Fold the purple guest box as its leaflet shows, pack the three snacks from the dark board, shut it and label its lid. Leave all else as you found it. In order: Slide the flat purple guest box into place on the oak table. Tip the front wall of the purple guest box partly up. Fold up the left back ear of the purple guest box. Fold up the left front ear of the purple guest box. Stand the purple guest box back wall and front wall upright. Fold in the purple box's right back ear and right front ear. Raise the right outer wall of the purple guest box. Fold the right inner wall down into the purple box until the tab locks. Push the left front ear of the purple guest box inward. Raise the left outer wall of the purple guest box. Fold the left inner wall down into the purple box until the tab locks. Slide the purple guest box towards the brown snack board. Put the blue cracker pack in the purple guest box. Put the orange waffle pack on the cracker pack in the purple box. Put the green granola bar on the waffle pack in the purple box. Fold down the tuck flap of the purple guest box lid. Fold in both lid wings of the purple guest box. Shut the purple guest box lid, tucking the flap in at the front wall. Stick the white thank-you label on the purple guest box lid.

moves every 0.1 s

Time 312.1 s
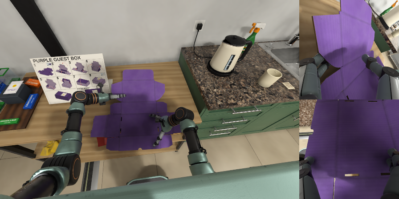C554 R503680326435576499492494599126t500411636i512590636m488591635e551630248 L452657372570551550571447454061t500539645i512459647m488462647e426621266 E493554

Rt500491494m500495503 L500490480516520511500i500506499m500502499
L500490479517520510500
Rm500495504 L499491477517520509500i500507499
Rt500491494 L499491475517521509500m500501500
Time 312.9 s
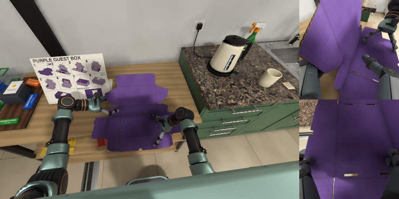C554 R503680326436576499492494599126t500410636i512590636m488590637e551630248 L450651350580550533537503407059t500539645i512462646m488463646e418624254 E493554

Rt500490493 L499503466522515508500
Rt500490493 L500506466522515509500
L499511467522514509500
Rm500496502 L499511474518511507500i500504500
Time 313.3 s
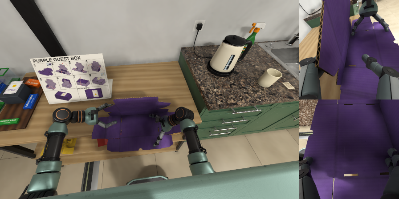C554 R503680327436576499491494599126t500410635i512590636m488590637e551630248 L450654337580550532516534407058t500539645i512464646m488462646e413626239 E493554

Rt500490492 L501501496503502501500
Rt500489492 L502493516489494496500i500503500
L503489529481489493500i500502500
L503491533478487492500i500501500
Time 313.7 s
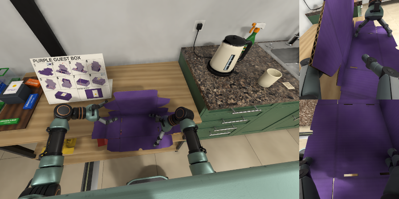C554 R503680327436576499491494599126t500409635i512590636m488589636e551630249 L450652343581550532525520405058t500539645i512465646m488462646e415626244 E493554

L503494534477486491500i500500501
Rt500490493 L503497532478485491500i500499500
L503500531480483492500
Rt500491494 L503503529482481493500i500499499
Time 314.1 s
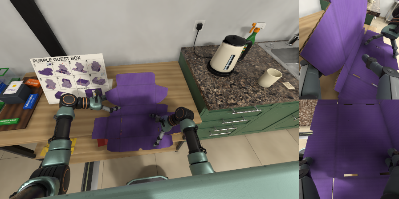C554 R503680327436576499492494599126t500409635i512590636m488589636e551630248 L451652357579550535547485413058t500539645i512464647m488462646e419623257 E493554

L500505526483480493500i500498500
Rt500492494m500497502 L494506523483480493500
L485507520484481492500
R501506495t500492495 L476507517485482492500i500499500
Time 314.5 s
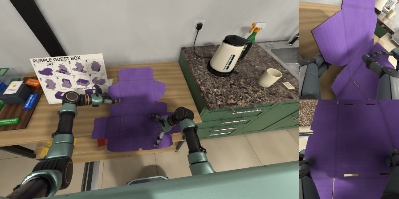C554 R503680326436576499491494599126t500410635i512590636m488590636e551630248 L446655367574551544566459437059t500539645i512463647m488462646e420621263 E493554

R501501495m500497503 L466506512488485493500
R501495495t500492495 L465503507492490495500
R501489496t500493495 L479501501
R500486497t500495496 L494499499500498500500
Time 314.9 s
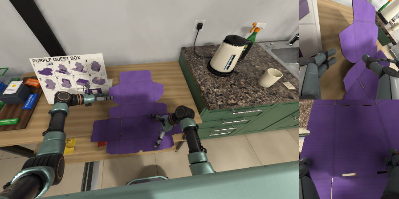C554 R503678325436577496491498600126t500406633i512590636m488587638e551630248 L435656369571551548570449450059t500539645i512462647m488462646e414618264 E493554

R500490499t500498499m500501499
R501496500t500500501m500502498
Rt500501501m500503498
Rt500502501
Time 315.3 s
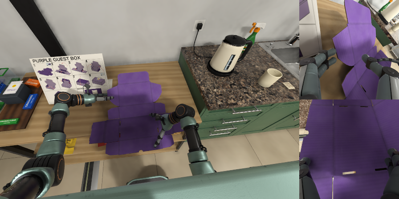C554 R503675325436577495492499600126t500405633i512590636m488589637e550630249 L435656369571551549571449450059t500539645i512462647m488462646e413618264 E493554

Rt500502501
hold
Rt500502502
R500498496500499500500t500501501i500493505m500492505 L499500495501501501500t500506500i500494500m500494500
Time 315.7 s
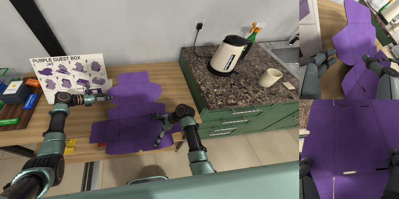C554 R503675325436577495491499600126t500407634i512590636m488590637e550630249 L435656369571551549571450450060t500539645i512462647m488462646e413618264 E493554

R496492488500497500500i500487509m500486509 L494504483505505503500t500508500i500493500m500492500
R494488485501495501500i500487508m500486508 L490508469509508505500
R496490495501496503500i500486507m500487506 L491509456513510506500
R500493505501498504500i500486503m500488503 L496509448515511508500i500498500
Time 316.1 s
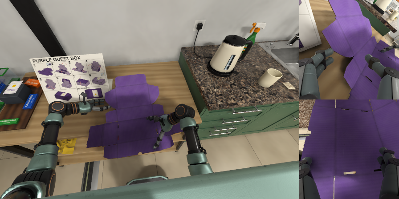C554 R502672322434575492486498599126t500408635i512575646m488574646e549630247 L431660354573550548567464435074t500546645i512455647m488455646e409621253 E493554

R502494512501499504500i500489502m500491502 L504508445516511509500
R502495513502500505500i500487501m500487501 L511506445516511509500
R501496513502500505500t500501500i500488500m500488500 L517505445515511510500
R500497512502500503500i500489500m500489500 L522504447515510510500
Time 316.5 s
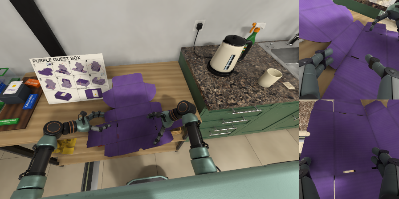C554 R501670328430571493486495599126t500407634i512559647m488559647e552630252 L436663331573550548559491420075t500546645i512455647m488455646e405623228 E493554

R498499513503500502500i500489500m500489500 L526504450514510510500
R497502515503500502500i500489500m500489500 L529505450514510510500
R496502515503501502500i500489500m500489500 L532505453514509511500
R496502514503501501500i500489500m500489500 L536506454515509513500
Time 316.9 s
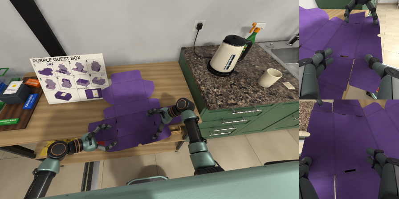C554 R500671334428569497486491599122t500407634i512546647m488546647e552630257 L450665310570552549546519413075t500546645i512455647m488454646e408620206 E493554

R495502511503500500500i500489500m500489500 L538509458516510514500
R494503508503500499500i500488500m500488500 L538513463515510515500
R493504507i500489500m500488500 L536518472514510516500
R492505506502501498500t500528513i500499500m500499500 L533522481514510517500
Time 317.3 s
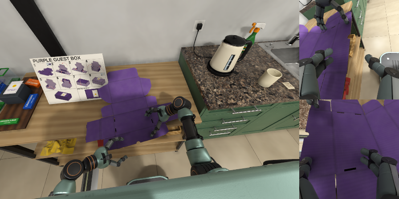C554 R497672338429570498486488598109t500408634i512534647m488535647e549629260 L463671297566556551529544415075t500546645i512455647m488454646e429619190 E493554

R492504507502501497500t500538514i500495498m500495498 L525524492512509516500
R493505506502500498500t500545512i500488497m500488497 L516522499509507513500
R496510503501500499500t500540505i500483496m500483496 L507512501505504507500
R499515500t500529501i500488497m500488497
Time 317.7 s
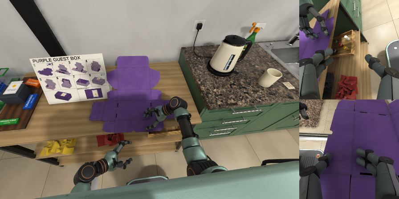C554 R494676340431572500486487598053t500452649i512521644m488522644e546628262 L471680295560560553511559420075t500546645i512455647m488454646e445619190 E493554

R500514499
R501515501 L500500500
R501515507m500497500 L498500507
R501515513 L496501512
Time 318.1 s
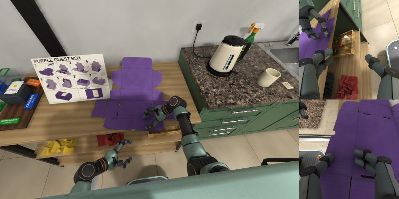C554 R493677343430571498485489598050t500452648i512518643m488520643e546628267 L470680297560560553511559420075t500546645i512455647m488454646e444620193 E493554

R502515518 L495501514
R503514518m500501501 L497500514
R503514513i500500501 L499500509
hold
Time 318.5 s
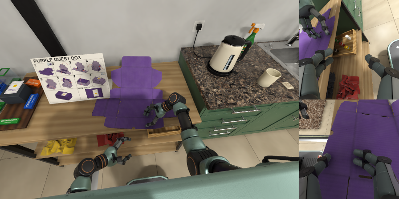C554 R494677347430571496486492599053t500447648i512518643m488517642e547626272 L469680301560560553511559420075t500546645i512455647m488454646e443622196 E493554

hold
hold
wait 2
L500501504
L501502506
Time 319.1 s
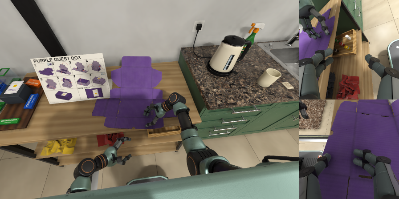C554 R494677347430571496486492599053t500447648i512518644m488517642e547626273 L469680301560560553511559420075t500546645i512455647m488454646e443622196 E493554

hold
hold
L500500503
hold
L500500504t500497500i500502500m500503500
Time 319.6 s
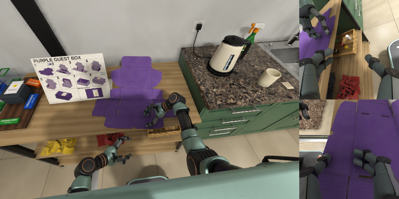C554 R494677347430571496486492599053t500447648i512518644m488517642e547626273 L469680302560560553511559420075t500546645i512455647m488455646e443622196 E493554

L501493512496501499500t500489500i500511500m500511500
L502483522492502498500t500488500i500512500m500513500
R505512501507500499500 L502476535489503497500t500488500i500512500m500512500
R509510497507498499500 L503475543487504496500t500495499i500504499m500504500
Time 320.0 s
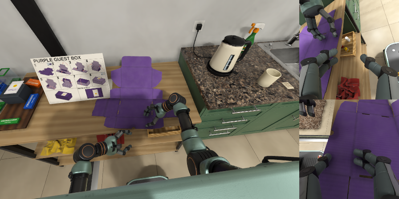C554 R494677346430571496486491599051t500450648i512518644m488518643e547626272 L470672312564563543510549413050t500534646i512467647m488467646e443626206 E493554

R513510492507496499500 L504478550485503497500t500499500i500502500
R516511488506496499500 L504482554485502498500t500495499i500504499m500504499
R518511485505495498500 L504489553486501499500t500485497i500512498m500511498
R520511481505494498500 L503494554487500499500t500499500i500501500m500501500
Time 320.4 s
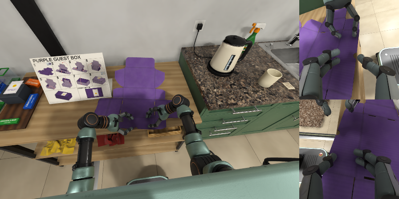C554 R499677341430571494480489597042t500462649i512518644m488524644e550627267 L472666333568569527509528405034t500525644i512474645m488473645e443631235 E493554

R519511479504494498500t500504500i500501500m500497499 L501500550488499500500t500503501i500499501m500499501
R517511479503495498500t500495501i500506501m500499500 L499504543491498501500
R515511480503495499500t500486500i500511502m500504501 L498507533494498501500
R514511480502495499500t500479499i500514502m500507502 L498510524495498501500
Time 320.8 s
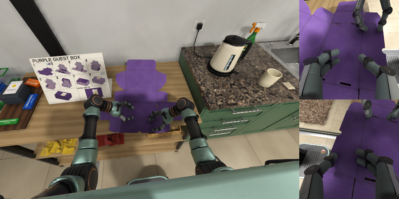C554 R504677334430571491474486596045t500462649i512525645m488525644e554629261 L471669350567572519511515402043t500530645i512470647m488470646e441626258 E493554

R513511481501495499500t500476499i500512502m500510503 L499515513
R512510482501496499500t500476498i500509501m500514503 L500519505500499500500
R508510487t500485499i500501500m500512503 L500514500
R505509492500499499500t500497500i500491499m500506503 L500506499
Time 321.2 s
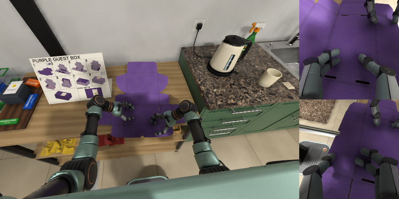C554 R507677330431572490470485594052t500458650i512534646m488520642e557630258 L471675352567572518512514402043t500531645i512470647m488470646e439624263 E493554

Rt500509499i500483496m500499501
hold
Rt500508499
R503508497499499498500
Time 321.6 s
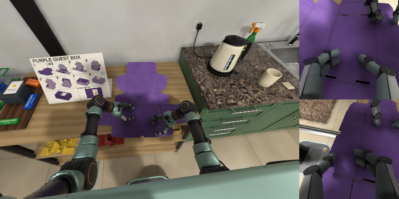C554 R507677330431572490470485594043t500460649i512519643m488522643e557630258 L470675352567572519512514402043t500531645i512470647m488470646e440624263 E493554

Rt500501500i500503502m500500502
Rt500493500i500509503m500505503 L500499498
Rt500485499i500513503m500510503
Rt500493500i500506501m500506503
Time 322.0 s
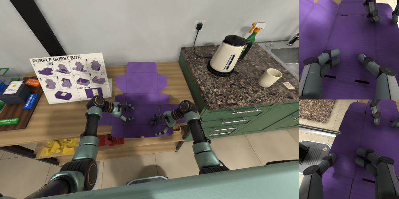C554 R507677330431572490470485594048t500459649i512527645m488521642e557630258 L470675352567572519512514402043t500531645i512470647m488470646e440624262 E493554

R503509496t500505499i500494498m500499501
Rt500508499i500489497m500498501
Rm500497501 L502499501
Ri500496499 L506500512500503500500
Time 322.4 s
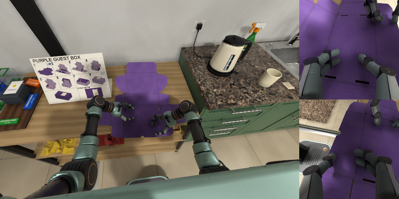C554 R507677330431572490470485594043t500460649i512518643m488522642e557630258 L471675352567572518512514402043t500531645i512470647m488470646e440624263 E493554

L511501523500507500500
L511504524500507500500
L507509517
L502512508500501501500
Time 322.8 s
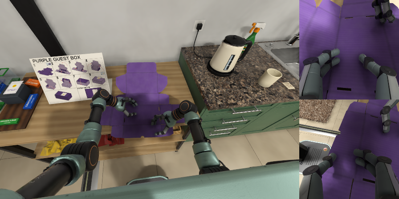C554 R507678330431572489470485594043t500460649i512518643m488522643e557630258 L474676361569572513504514401045t500533645i512470647m488470646e440617276 E493554

L500515502
R503509496499496499500t500504500i500502501m500497501 L497516495500497501500
R503509495499493499500t500495500i500507502m500501501 L494516489501493501500t500498501
R504509494500491499500t500486500i500511503m500505502 L491515484501491502500
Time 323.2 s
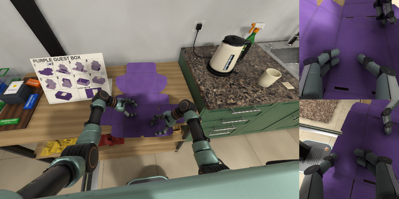C554 R506678330432572486466486593043t500463649i512522644m488526644e556629260 L474677360569571516510513401041t500527644i512470647m488468647e439618275 E493554

R505508492500489499500t500480499i500513502m500508502 L490515480501491503500
R506503492t500476499i500511502m500510503 L490514480500494503500t500505502
R506495493500495498500t500474498i500509501m500511502 L492514483t500508503m500504500
R504484492t500476498i500504500m500509502 L494513485t500509503m500504500
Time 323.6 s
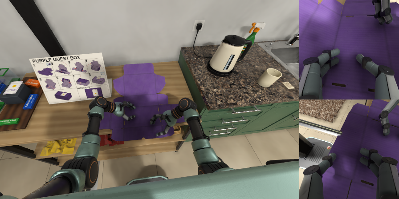C554 R507675328433572481459485590059t500458650i512534646m488535646e556629261 L472677354567571522517514402039t500526645i512470647m488469646e440623264 E493554

R505477488500498499500t500489499i500495499m500496499 L494513483t500510503m500503500
R510482479504501500500t500504499i500485497m500485497 L493513480500501502500m500502500
R511491480505501501500t500510499i500483496m500483496 L493513483t500509502
R505497490t500523494i500478495m500477495 L496513488500501503500t500511502
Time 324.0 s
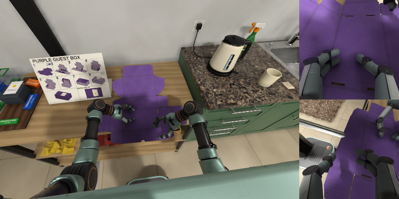C554 R510670322432572486461480590041t500463649i512520643m488521643e559630252 L471677351567571522517514402038t500525645i512470647m488470647e439625260 E493554

Rt500522492m500484496 L497513493t500513502
Rt500492497i500513504m500512504 Lt500515502
R499500501500500500500t500492501 L499501501500500500500t500516502
Rt500502500i500512503m500512503 Lt500516502
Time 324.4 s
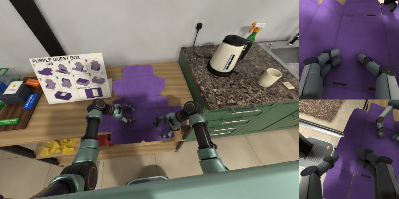C554 R510670322432572486460480590042t500466645i512526646m488525646e560630251 L471677351567571522517514402044t500533646i512470647m488472646e440625259 E493554

Rt500521495i500493498m500493498 Lm500499500
Rt500530489i500481494m500481494
Lm500498500
Rt500483505i500512503m500512503 Lt500507501
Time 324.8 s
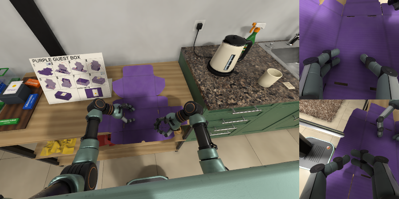C554 R510670322432572486460480590000t500495636i512511641m488510641e560630251 L471676351567571522517514402048t500535646i512470647m488471646e440625259 E493554

Lt500505501
Lt500504501
R501500498 L500505494t500503501
R503500492503501500500 L498511487500501502500t500503501
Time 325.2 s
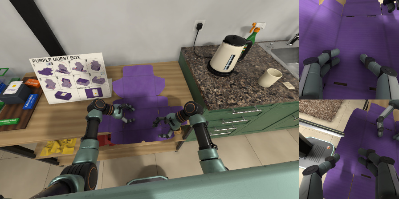C554 R511670321432572486460480590042t500470645i512529647m488529646e560630251 L471677350567571522517514402046t500533646i512470647m488470646e440625259 E493554

R505501483506504501500 L497517479500501503500t500503501
R505504469512508503500m500501500 L496517475499501503500
R501507460517510505500 L494516475
R492511462518512506500 L494515477t500515503
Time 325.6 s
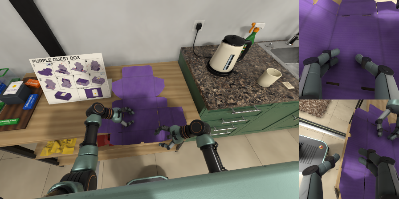C554 R511672308428569509473460588043t500469645i512529647m488530647e564629229 L470677344567571522516515402038t500523644i512470647m488467647e439627254 E493554

R485515471518513505500 L495515481t500517504m500504500
R483518487516512504500 L496515486t500518504m500505500
R486519499512510503500 L497515489t500519504
R492512502506506501500 Lt500521504m500506500
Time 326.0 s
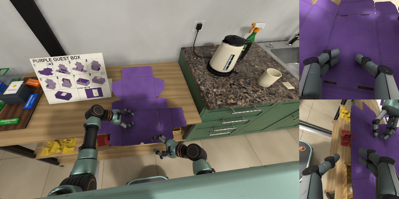C554 R506679304428561533489442581043t500469645i512529647m488530647e556622209 L470677343567571522516515403037t500523644i512470647m488467647e440628251 E493554

Lt500522504
Lt500524503m500507499
Lt500525503m500507499
Lt500526503m500507499
Lt500526503m500506499
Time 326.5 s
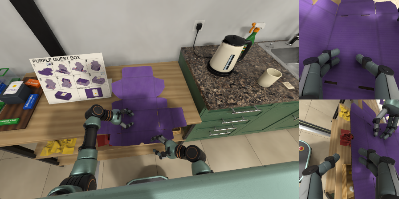C554 R505680304428560535490441580043t500469645i512529647m488530647e554621208 L470677342567571522516516403037t500524644i512470647m488469647e440628251 E493554

R498500500 Lt500527503
hold
Lt500528503
Lt500528502
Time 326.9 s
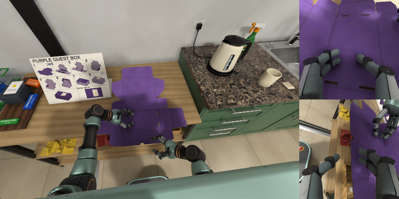C554 R505680304428560535490441580043t500469645i512529647m488530647e554621208 L470677342567571522516515402038t500526644i512470647m488472646e440628251 E493554

Lm500503500
Lt500529502m500502500
R499501508500501500500 L498516489
R498503520500502500500 Lm500499500
